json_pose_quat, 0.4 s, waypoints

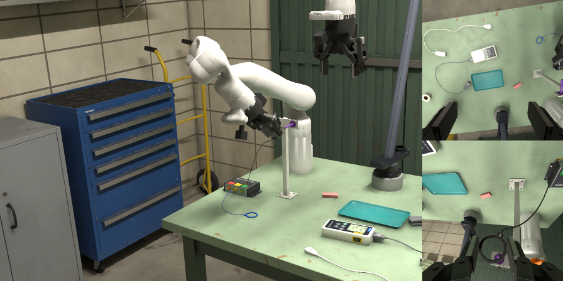R 407 -153 270, -68 8 -73, 2 -99 -13, 37. L 371 60 460, 0 0 -100, 0 -100 0, 85. Camera 1521 848 714, -63 -72 -30, -74 67 -6
{"right": {"position": [0.407, -0.153, 0.270], "rotation": [0.058, -0.930, -0.035, 0.361], "gripper": 0.037}, "left": {"position": [0.371, 0.060, 0.460], "rotation": [0.000, 1.000, 0.000, 0.000], "gripper": 0.085}}

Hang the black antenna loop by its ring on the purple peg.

{"right": {"position": [0.381, -0.160, 0.269], "rotation": [0.063, -0.909, -0.041, 0.411], "gripper": 0.028}}
